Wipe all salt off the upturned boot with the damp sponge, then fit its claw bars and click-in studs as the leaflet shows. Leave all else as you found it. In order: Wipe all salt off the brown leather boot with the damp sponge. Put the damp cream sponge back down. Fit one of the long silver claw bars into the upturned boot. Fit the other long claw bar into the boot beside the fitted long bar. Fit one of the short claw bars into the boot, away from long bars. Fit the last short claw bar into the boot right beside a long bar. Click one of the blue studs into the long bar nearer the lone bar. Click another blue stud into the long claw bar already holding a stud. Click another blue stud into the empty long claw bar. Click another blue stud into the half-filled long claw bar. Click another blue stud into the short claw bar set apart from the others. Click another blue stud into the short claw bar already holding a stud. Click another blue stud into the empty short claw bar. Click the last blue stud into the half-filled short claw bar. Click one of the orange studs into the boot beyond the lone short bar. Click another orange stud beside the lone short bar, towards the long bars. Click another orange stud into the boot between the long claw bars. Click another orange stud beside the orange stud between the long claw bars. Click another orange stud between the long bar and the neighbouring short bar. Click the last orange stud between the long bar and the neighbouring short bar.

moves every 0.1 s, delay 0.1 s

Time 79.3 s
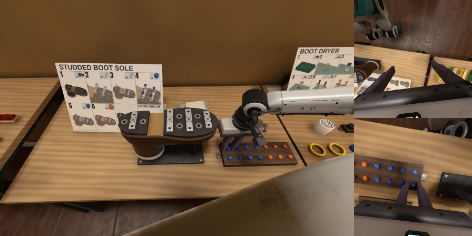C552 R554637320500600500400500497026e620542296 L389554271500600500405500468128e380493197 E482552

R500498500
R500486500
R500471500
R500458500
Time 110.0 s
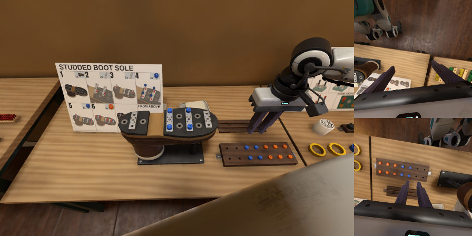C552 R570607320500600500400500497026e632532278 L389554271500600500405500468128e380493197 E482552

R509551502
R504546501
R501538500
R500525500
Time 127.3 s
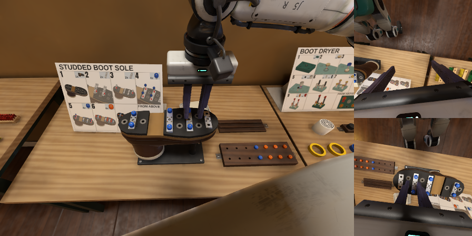C552 R516578315499600500400499497026e588519317 L389554271500600500405500468128e380493197 E482552

R553501504e549507472
R554502504
R553504505
R552509505
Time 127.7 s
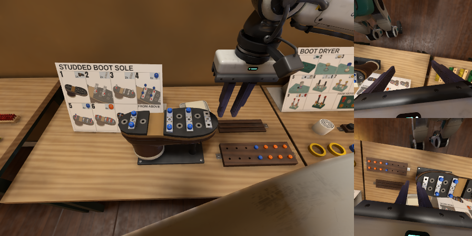C552 R540578317499600500400499497026e611523305 L389554271500600500405500468128e380493197 E482552

R550517504
R547524503
R542531503
R538537503
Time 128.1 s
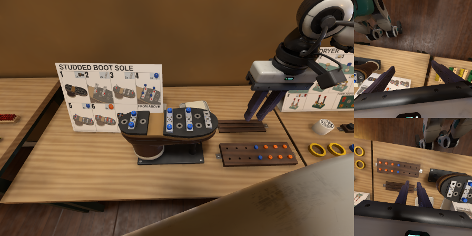C552 R561587319499600500400499497026e627529287 L389554271500600500405500468128e380493197 E482552

R534541503
R530543503
R527545503
R525547502
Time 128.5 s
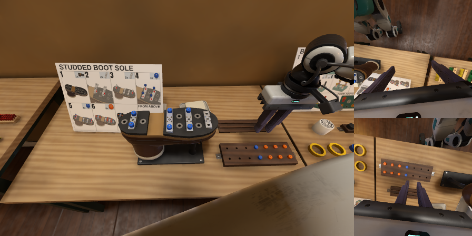C552 R574603320499600499400499497026e633532274 L389554271500600500405500468128e380493197 E482552

R520548502
R514549501
R507545501
R502537501
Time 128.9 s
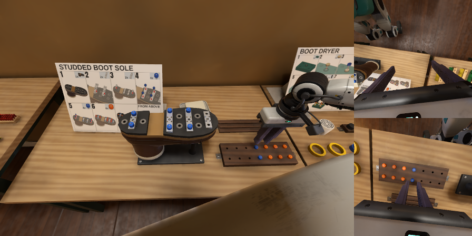C552 R584627321500600499400500497026e634532272 L389554271500600500405500468128e380493197 E482552

R500525500
R500514499
R500505500
hold
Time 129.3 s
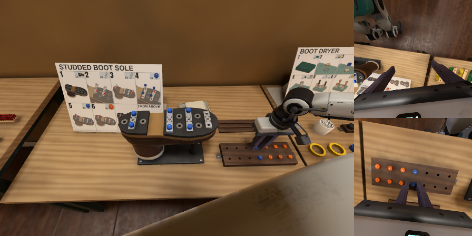C552 R584637321500600500400500497026e633534276 L389554271500600500405500468128e380493197 E482552

hold
R500500500500500500474
R500500500
hold
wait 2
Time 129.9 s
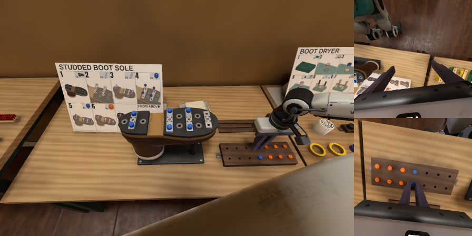C552 R584637321500600500400500497013e633534276 L389554271500600500405500468128e380493197 E482552

hold
R500498500
R500486500
R499471500
R495459500
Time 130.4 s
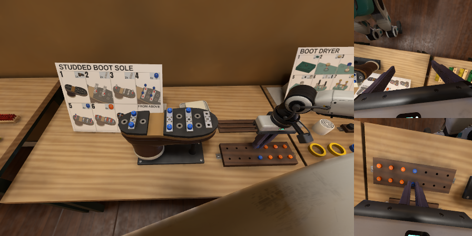C552 R584633321500600500400500497013e633534275 L389554271500600500405500468128e380493197 E482552

R489451501
R482449500
R477451500
R475452501
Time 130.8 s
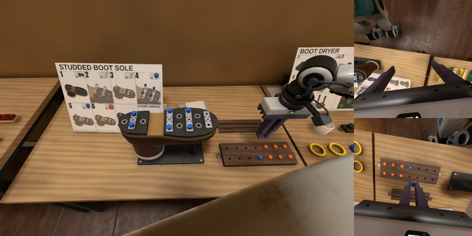C552 R578611321500600500400500497013e634532272 L389554271500600500405500468128e380493197 E482552

R474452501
R474452501e489493525 Le500500499
R472453501
R467454501
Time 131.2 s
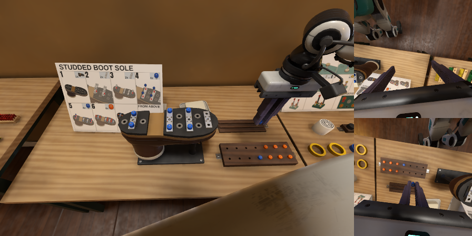C552 R567590322500600500400500497013e631531280 L389554271500600500405500468128e380493197 E482552

R462461501
R455472502
R450482502500500500500
R447491502
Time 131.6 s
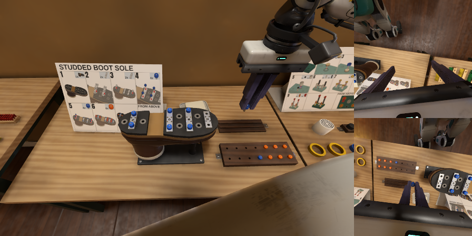C552 R549575322500600500400500497013e620525296 L389554271500600500405500468128e380493197 E482552

R447497502e458488533
R456503501e465491524
R467506501
R481509501
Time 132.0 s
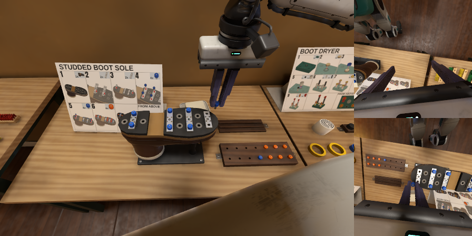C552 R528574323501600500400501497013e602520311 L389554271500600500405500468128e380493197 E482552

R493510501
R499506500
hold
hold
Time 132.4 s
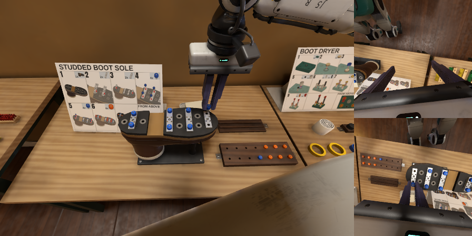C552 R524577323500600500400500497013e598521313 L389554271500600500405500468128e380493197 E482552

hold
R500508501
R501515501
R501518500
R500516500
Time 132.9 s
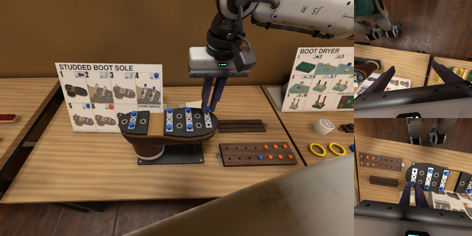C552 R524580323500600500400500497013e598522313 L389554271500600500405500468128e380493197 E482552

R500514500
R500514500
R500515500
hold
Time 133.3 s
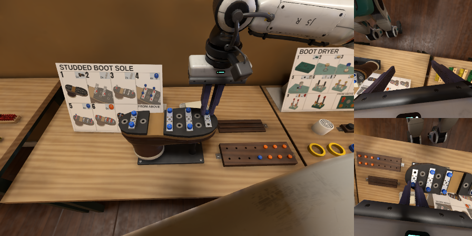C552 R524584324500600501400500497013e599524314 L389554271500600500405500468128e380493197 E482552

hold
hold
R500509500
R500504500
R500501500
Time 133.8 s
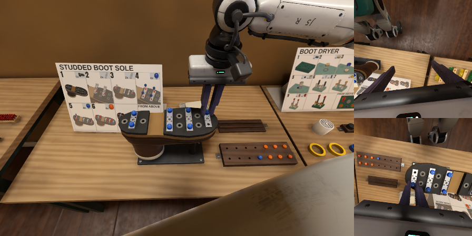C552 R524584323500600501400500497013e599524313 L389554271500600500405500468128e380493197 E482552

R500499500499500500513
hold
R500499500500500500500
hold
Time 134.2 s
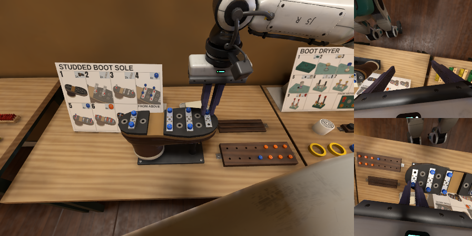C552 R524584323500600500400500497014e599524313 L389554271500600500405500468128e380493197 E482552

hold
R500499500
hold
hold
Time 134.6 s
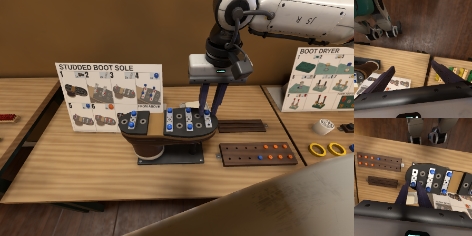C552 R524583323500600500400500497026e599524313 L389554271500600500405500468128e380493197 E482552

hold
R502491499
R506482498
R517485496
R530494494e527498482
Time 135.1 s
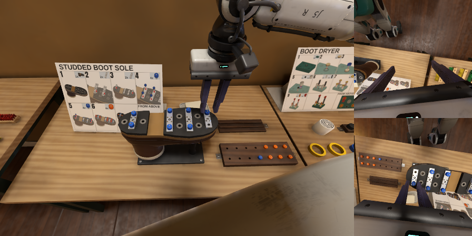C552 R526579323500600500400500497026e600522312 L389554271500600500405500468128e380493197 E482552

R541499491
R547501489
R549506489
R548512489
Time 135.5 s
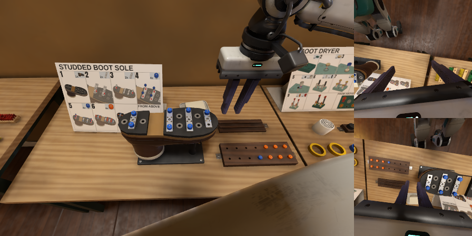C552 R542578319500600500400500497026e615523301 L389554271500600500405500468128e380493197 E482552

R544520489
R540528491
R536535492
R532539493
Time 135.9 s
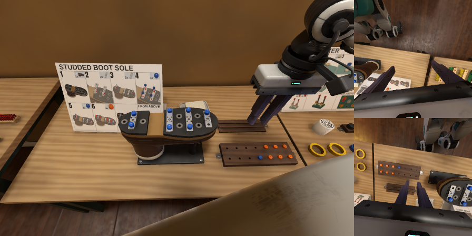C552 R562586315500600500400500497026e630529282 L389554271500600500405500468128e380493197 E482552

R529541493
R528542494
R526544495
R522545495
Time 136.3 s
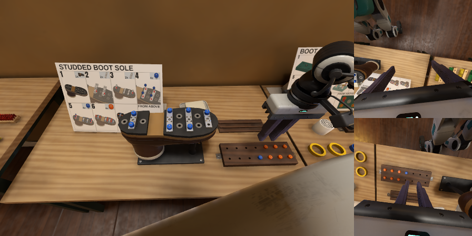C552 R576605312500600500400500497026e636531267 L389554271500600500405500468128e380493197 E482552

R517547496
R511547498
R506542499
R502534500
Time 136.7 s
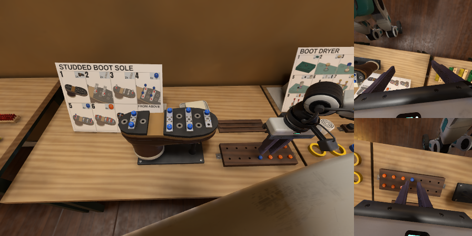C552 R584626310500600500400500497026e636531264 L389554271500600500405500468128e380493197 E482552

R500522500
R500512500
R500505500
hold
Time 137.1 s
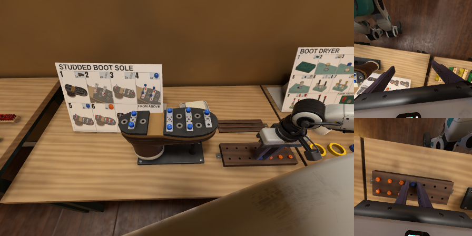C552 R584637310500600500400500497026e635532269 L389554271500600500405500468128e380493197 E482552

R500500500
hold
R500500500500500500474
hold
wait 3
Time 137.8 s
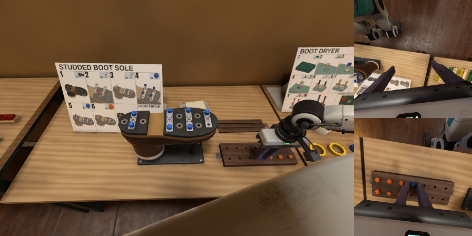C552 R584637310500600500400500497026e635532269 L389554271500600500405500468128e380493197 E482552

hold
R500497500
R500486500
R499472500e504499485 Le500500501
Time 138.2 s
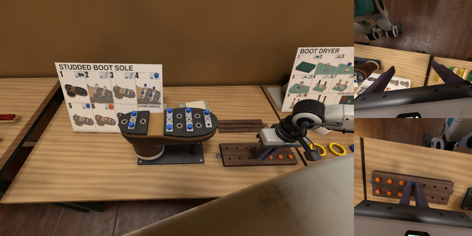C552 R584636310500600500400500497013e635532269 L389554271500600500405500468128e380493197 E482552

R494459500
R489451501
R483450500
R477451500
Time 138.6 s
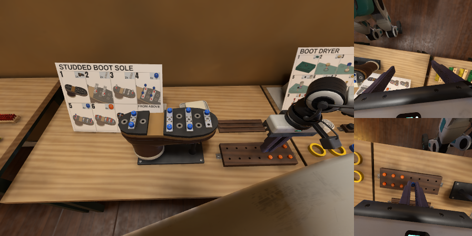C552 R581617310500600501400500497013e637532263 L389554271500600500405500468128e380493197 E482552

R474451501
R474452501
R473452501
R472453502
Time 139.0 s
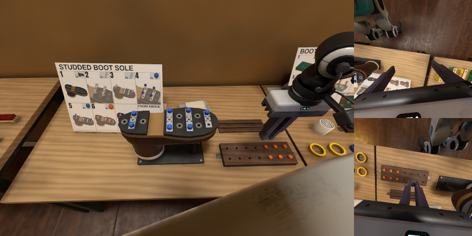C552 R570595310500600501400500497013e635531270 L389554271500600500405500468128e380493197 E482552

R468456502
R462462502e475484544
R454471502
R449481503
